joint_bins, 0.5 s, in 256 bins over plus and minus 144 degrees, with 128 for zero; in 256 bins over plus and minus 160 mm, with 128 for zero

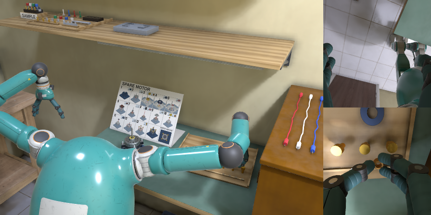R joints 108 125 -87 99 -76 86 -83, 356 -596 924, -1 -5 -100, -16 -98 6, 5, tips 0 -12 145, 12 9 147, -12 10 147. L joints 127 109 -57 122 -51 115 -37, 319 341 1095, 0 0 -100, 0 -100 0, 126, tips 0 75 145, 12 -74 147, -12 -74 147. Torso joints 377. Camera -834 -500 1815, 86 20 -46, 22 -98 0

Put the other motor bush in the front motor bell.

130 120 139 136 130 137 148 0 128 128 128 128 128 128 128 128 128 128 128 128 128 128 128 128 255 128 128 128 128 128 128 128 128 128 128
